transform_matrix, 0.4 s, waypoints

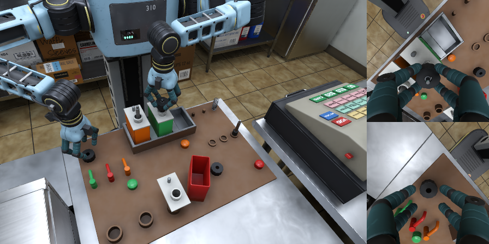R 369 -299 72, 0 1 -100, -70 71 0, 40, tips 19 -28 131, 19 28 131, -19 28 131, -19 -28 131. L 380 -31 189, -1 1 -100, 69 73 0, 20, tips 19 18 129, 19 -18 130, -19 -17 130, -19 18 130. Base. Camera 862 -257 703, -55 36 -75, 46 88 9
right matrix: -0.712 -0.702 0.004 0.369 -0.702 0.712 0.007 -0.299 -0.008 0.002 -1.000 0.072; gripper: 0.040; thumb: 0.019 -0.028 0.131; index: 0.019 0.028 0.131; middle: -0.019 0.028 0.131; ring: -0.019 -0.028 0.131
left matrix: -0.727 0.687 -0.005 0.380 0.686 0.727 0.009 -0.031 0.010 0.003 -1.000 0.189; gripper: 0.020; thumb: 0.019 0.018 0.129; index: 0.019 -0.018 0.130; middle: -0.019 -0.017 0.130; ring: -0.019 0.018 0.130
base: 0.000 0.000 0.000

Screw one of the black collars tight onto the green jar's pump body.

left matrix: -0.727 0.687 -0.005 0.380 0.686 0.727 0.009 -0.031 0.010 0.003 -1.000 0.180; gripper: 0.005; thumb: 0.018 -0.003 0.120; index: 0.021 0.019 0.107; middle: -0.017 0.018 0.108; ring: -0.017 -0.018 0.108
